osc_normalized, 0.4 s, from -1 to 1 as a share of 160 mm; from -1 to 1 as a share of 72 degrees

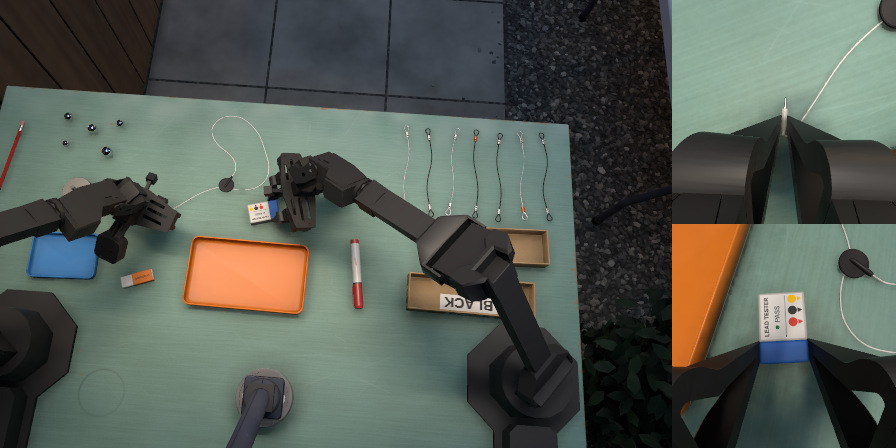R 357 19 14, -13 47 -87, 96 27 1, 39. L 343 247 12, 24 -10 -97, -38 -92 0, 4. Camera 10 -112 1086, 29 1 -96, 7 -100 1

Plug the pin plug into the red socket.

[-0.003, -0.001, 0.001, -0.003, 0.003, -0.003, 0.13, -0.001, 0.006, 0.008, -0.006, 0.016, 0.032, 1.00]
